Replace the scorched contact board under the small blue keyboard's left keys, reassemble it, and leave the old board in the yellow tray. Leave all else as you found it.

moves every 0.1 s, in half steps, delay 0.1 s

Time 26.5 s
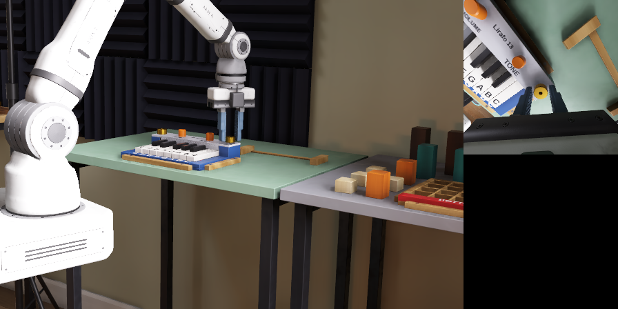C511 R507575674500600501595500532031e451469616

R500500500497622499500
R500500500499620498500
R500500500499620498500
R500498500500620500500
R500500500500620500500
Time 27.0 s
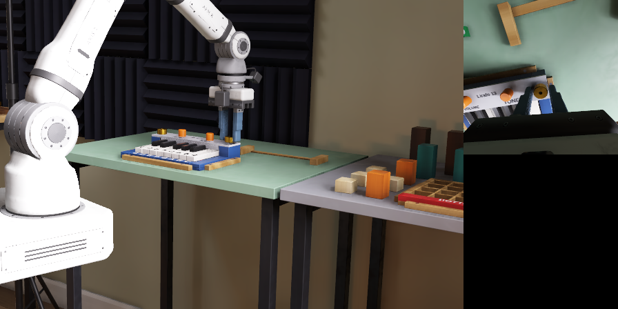C511 R507575674500600500570500429031e451469616

R499500498499622498500
R499500498499622498500
R500500500500620500500
R500498500502620499500
R500500500499620498500
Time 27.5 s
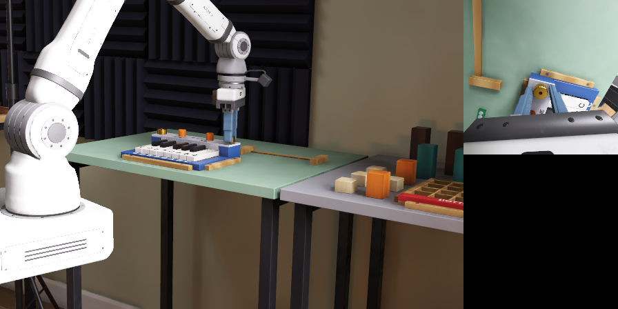C511 R507575674500600500467500406031e451469616

R498500501499620498500
R500500500499622498500
R500498500500622500500
R500498500500620500500
R500500500499620498500
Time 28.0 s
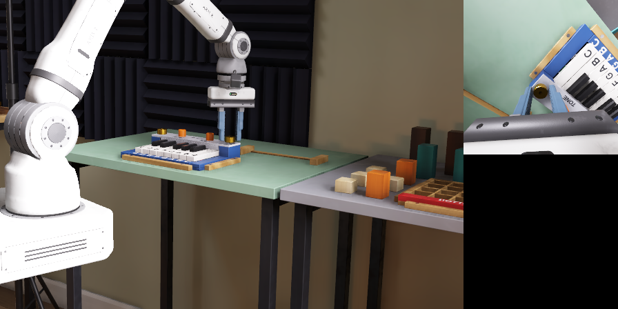C511 R507575674500600500401500489031e451469616

R500500500499604498483
R500500500500522500500
R500500500500432500500
R500500500500388500500
R500500500501380502500
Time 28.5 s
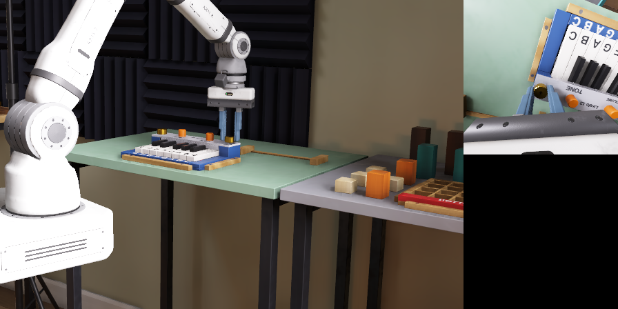C511 R507575674500600500400500508024e451469616

R500500500501378502500
R500500500501378502500
R500500500501380502500
R500500500501380502500
R500500500501378502500
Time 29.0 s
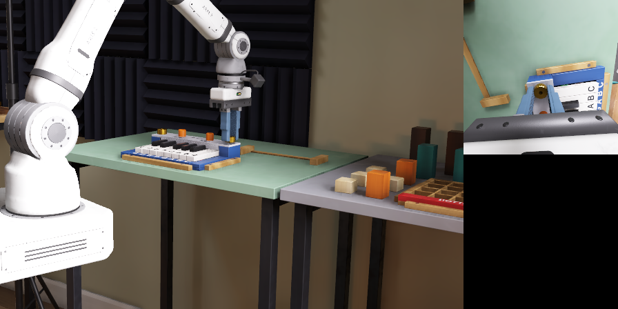C511 R507575674500600500449500414024e451469616

R500500500500378500500
R500500500500380500500
R500500500498380501500
R500500500498380501500
R500500500501378502500
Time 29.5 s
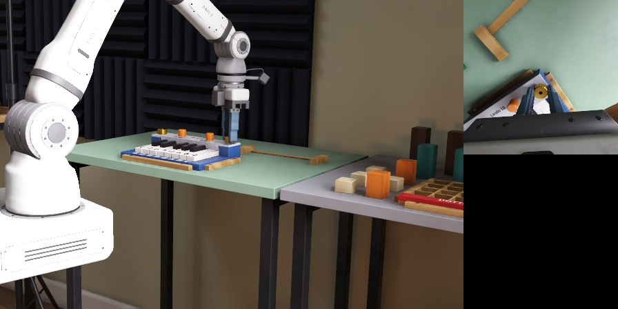C511 R507575674500600500556500417024e451469616

R500500500501378502500
R500500500500380500500
R500500500500380500500
R500500500501378502500
R500500500501378502500
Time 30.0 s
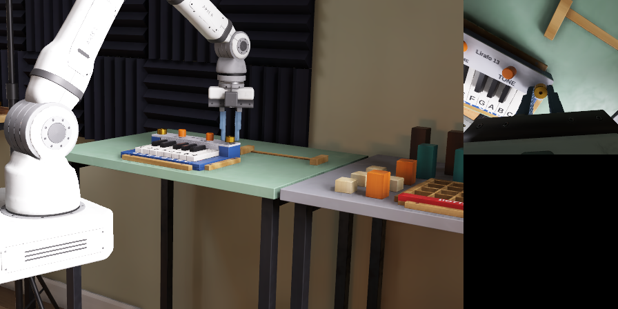C511 R507575674500600500599500514023e451469616

R500500500500380500500
R500498500500380500500
R500498500501380502500
R500498500501380502500
R500496500500378500500
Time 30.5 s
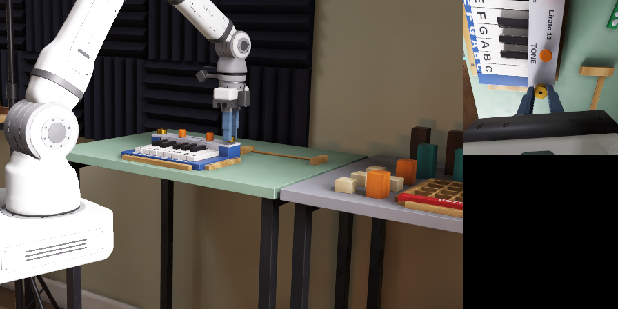C511 R507574674500600500541500591023e451469616

R500496500500378500500
R500496500501388502500
R500498500501430502500
R499500498500474500500
R499500498
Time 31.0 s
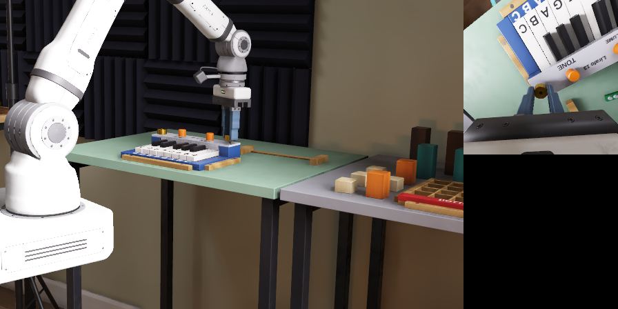C511 R507574674500600500448500585023e451469616

hold
R500498500
R500494500
R500488500
R500482500
R502476499500504500500
